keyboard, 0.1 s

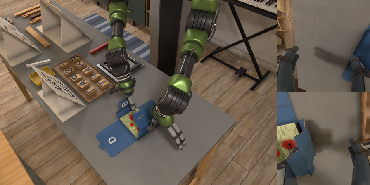R -88 807 682, -8 99 12, -52 -15 84, 126, tips 0 -75 145, 12 74 147, -12 73 147. L 85 786 471, 18 97 -17, -70 24 67, 126, tips 0 78 144, 12 -74 147, -12 -74 147. Base. Camera 845, -3 74 67, 100 3 0

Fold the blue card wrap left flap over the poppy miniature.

L> a2 r3 w2
